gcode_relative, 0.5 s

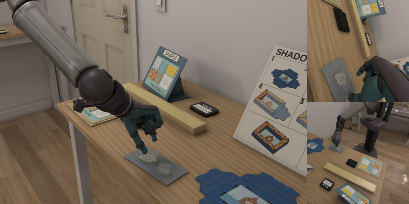R 592 28 66, 31 -25 -92, 63 77 0, 30, tips 15 15 125, 15 76 125, 6 44 74, -10 40 66, -22 39 60. Base. Camera 421 -691 533, 22 88 -43, 97 -26 -2

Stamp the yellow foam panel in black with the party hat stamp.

G91 G1 X11.4 Y-22.5 Z1.0 A13.3 B15.8 C1.4 S27.2
M100 (thumb) -0.1 0.3 0.0
M100 (index) 0.0 2.4 -1.0
M100 (middle) 0.0 0.2 1.1
M100 (ring) 0.2 -0.1 0.1
M100 (little) 0.8 0.5 0.3
